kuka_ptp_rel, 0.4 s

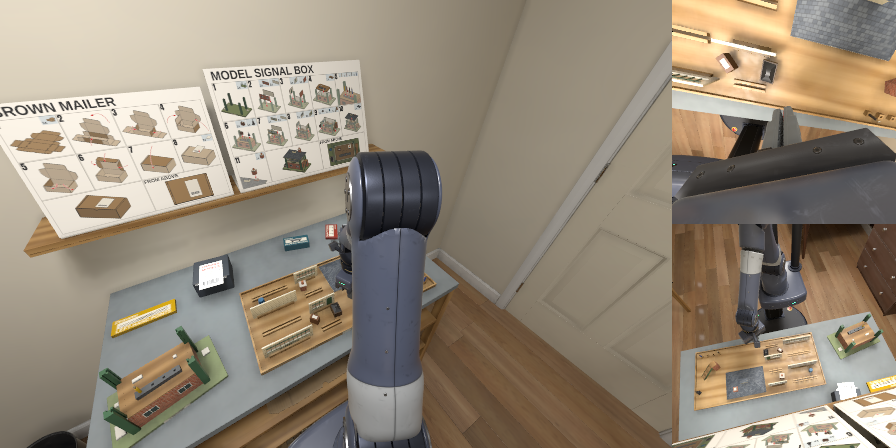R joints 26 30 105 -1 46 -52, 395 -165 123, -1 -1 -100, 45 -89 1, 4. Torso joints 516. Base. Camera 16 110 755, 68 -39 -62, -50 -87 0

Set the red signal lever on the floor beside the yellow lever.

PTP_REL {A1 -14.00, A2 -4.11, A3 3.38, A4 0.56, A5 1.07, A6 0.03}
GRIP(0.0)
